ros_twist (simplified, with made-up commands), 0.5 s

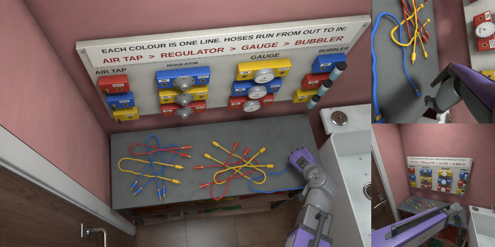R 573 -381 79, 18 -49 -85, 90 44 -7, 10, tips 15 27 122, 15 67 123, 7 37 87, -9 32 78, -19 32 71. Base. Camera 327 128 1277, 38 -9 -92, -24 -97 0

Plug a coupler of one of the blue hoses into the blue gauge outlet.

twist: {linear: {x: 0.005, y: -0.016, z: -0.033}, angular: {x: -0.03, y: -0.04, z: -0.09}}
gripper: {position: 0.010}
thumb: {thumb_x: 0.000, thumb_y: 0.000, thumb_z: 0.000}
index: {index_x: 0.000, index_y: 0.000, index_z: 0.000}
middle: {middle_x: 0.000, middle_y: 0.000, middle_z: 0.000}
ring: {ring_x: 0.000, ring_y: 0.000, ring_z: 0.000}
little: {little_x: 0.000, little_y: 0.000, little_z: 0.000}
cmd_vel: {linear: {x: 0.000, y: 0.000}, angular: {z: 0.000}}
